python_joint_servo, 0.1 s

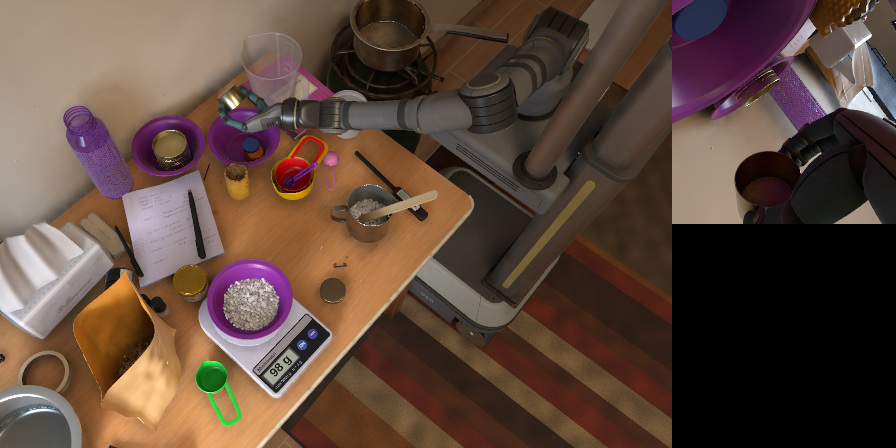R joints -98 75 -57 91 35 -33 -66, 492 465 144, 100 -2 1, 2 99 -16, 42, tips 13 9 105, 17 64 105, 3 63 106. Torso joints 503. Camera -147 922 1121, 27 -36 -89, -75 -66 4
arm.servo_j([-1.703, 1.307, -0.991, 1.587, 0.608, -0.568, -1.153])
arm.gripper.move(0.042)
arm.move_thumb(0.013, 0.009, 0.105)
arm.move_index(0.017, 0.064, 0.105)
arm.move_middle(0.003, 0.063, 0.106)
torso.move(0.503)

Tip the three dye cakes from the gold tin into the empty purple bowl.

arm.servo_j([-1.748, 1.395, -1.065, 1.580, 0.684, -0.576, -1.276])
arm.gripper.move(0.028)
arm.move_thumb(0.014, 0.026, 0.103)
arm.move_index(0.016, 0.053, 0.103)
arm.move_middle(0.003, 0.056, 0.103)
